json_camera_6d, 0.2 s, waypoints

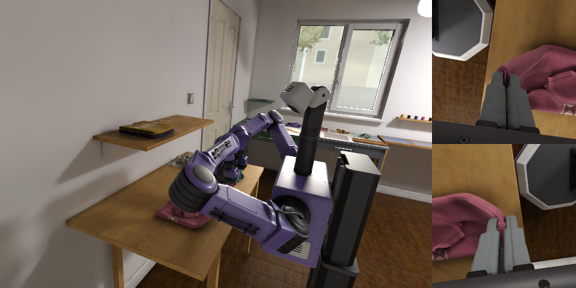R 77 167 1039, -8 95 29, 92 18 -34, 9. L 23 202 910, -7 95 30, -92 -18 34, 6. Base. Camera 638, 7 -95 -29
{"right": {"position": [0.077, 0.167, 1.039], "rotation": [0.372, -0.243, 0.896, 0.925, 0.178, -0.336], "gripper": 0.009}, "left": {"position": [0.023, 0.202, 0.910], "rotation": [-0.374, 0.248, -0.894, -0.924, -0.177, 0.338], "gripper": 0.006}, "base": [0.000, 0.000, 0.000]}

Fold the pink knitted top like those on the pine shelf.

{"right": {"position": [0.038, 0.151, 1.050], "rotation": [0.372, -0.244, 0.896, 0.925, 0.179, -0.335], "gripper": 0.008}, "left": {"position": [-0.016, 0.186, 0.922], "rotation": [-0.375, 0.247, -0.894, -0.924, -0.178, 0.338], "gripper": 0.005}, "base": [0.000, 0.000, 0.000]}
